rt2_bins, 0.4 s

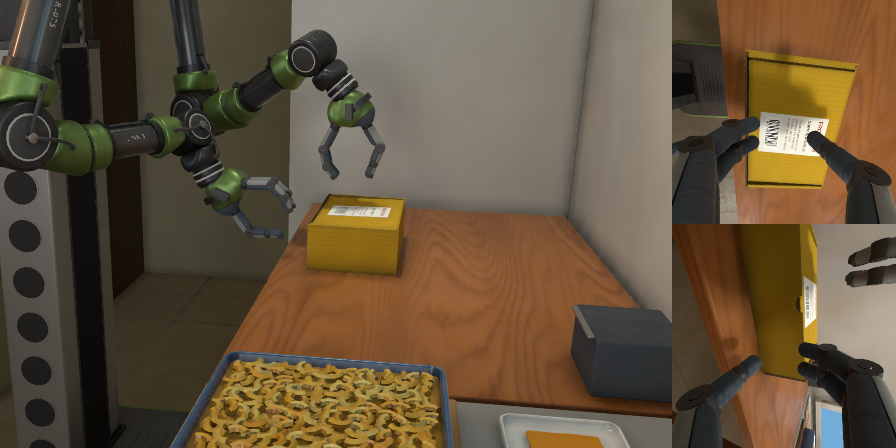R 358 -60 77, 93 -2 -37, 37 -1 93, 39, tips 0 -34 145, 12 24 144, -12 22 144. L 479 26 156, 6 0 -100, 100 -2 6, 51, tips 0 34 146, 12 -34 147, -12 -34 147. Base. Camera 581 -1332 419, -9 96 -26, 99 10 3

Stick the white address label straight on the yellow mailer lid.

0 115 102 130 128 128 128 155 128 128 128 128 129 128 128 129 128 140 164 163 128 128 128 153 128 128 128 128 128 128 128 128 128 128 128 128
